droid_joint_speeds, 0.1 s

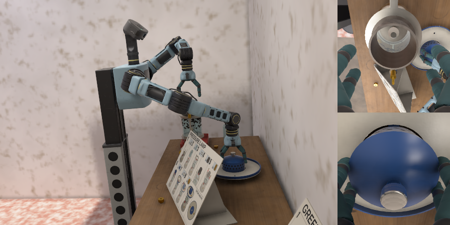R joints 67 31 -94 62 -100 67 39, 546 -221 815, -1 0 -100, -100 9 1, 104, tips 19 -60 132, 19 61 132, -19 60 132, -19 -60 132. L joints 125 8 -102 101 -57 78 81, 349 -53 1145, 0 0 -100, 100 -9 0, 95, tips 18 56 132, 19 -56 131, -19 -56 131, -19 56 131. Torso joints 773. Base. Camera 342 -1699 1414, -7 97 -21, 99 5 -9

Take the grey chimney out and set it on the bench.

[-0.08, -0.09, -0.01, -0.16, 0.00, -0.09, -0.06, 0.20, 0.000, 0.000, 0.000, 0.000, 0.000, 0.000, 0.000, 0.000, 0.000, 0.000, 0.000, 0.000, 0.00, 0.00, 0.00, 0.00, 0.00, 0.00, 0.00, 0.15, 0.000, 0.000, 0.000, 0.000, 0.000, 0.000, 0.000, 0.000, 0.000, 0.000, 0.000, 0.000, 0.000, 0.000, 0.000, 0.00]
